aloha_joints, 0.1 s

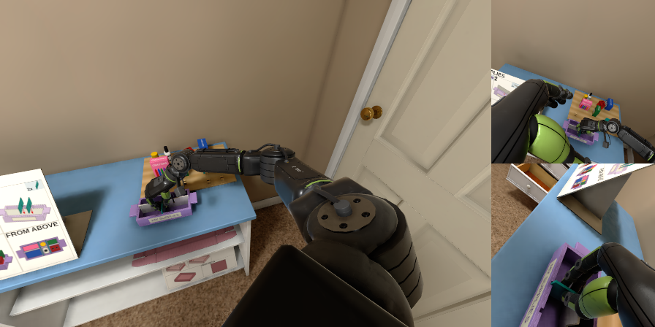R joints 55 40 -67 70 90 -44 -40, 584 -198 813, 7 5 -100, 59 80 8, 1, tips 15 38 124, 25 54 126, 7 54 126, -11 42 56, -22 42 51. L joints 99 38 -39 97 95 -90 82, 441 83 1376, -12 -77 -62, -99 7 11, 96, tips 15 12 123, 21 -106 124, 4 -106 125, -13 -107 122, -28 -104 102. Torso joints 442. Base. Head -50 43. Camera 77 -64 1417, 47 -57 -68, -77 -64 0
[1.732, 0.663, -0.681, 1.690, 1.659, -1.568, 1.427, 1.00, 0.015, 0.012, 0.123, 0.021, -0.106, 0.124, 0.004, -0.106, 0.125, -0.013, -0.107, 0.122, -0.028, -0.104, 0.102, 0.960, 0.704, -1.172, 1.217, 1.572, -0.762, -0.701, 0.01, 0.015, 0.038, 0.124, 0.025, 0.054, 0.126, 0.007, 0.054, 0.126, -0.011, 0.042, 0.056, -0.022, 0.042, 0.051, 0.442, 0.000, 0.000, 0.000, -0.878, 0.743]

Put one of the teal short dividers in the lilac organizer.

[1.732, 0.663, -0.681, 1.690, 1.659, -1.568, 1.428, 1.00, 0.015, 0.012, 0.123, 0.021, -0.106, 0.124, 0.004, -0.106, 0.125, -0.013, -0.107, 0.122, -0.028, -0.104, 0.102, 1.004, 0.731, -1.207, 1.256, 1.584, -0.770, -0.662, 0.07, 0.015, 0.034, 0.124, 0.025, 0.058, 0.126, 0.007, 0.058, 0.126, -0.010, 0.042, 0.056, -0.022, 0.041, 0.051, 0.442, 0.000, 0.000, 0.000, -0.878, 0.742]
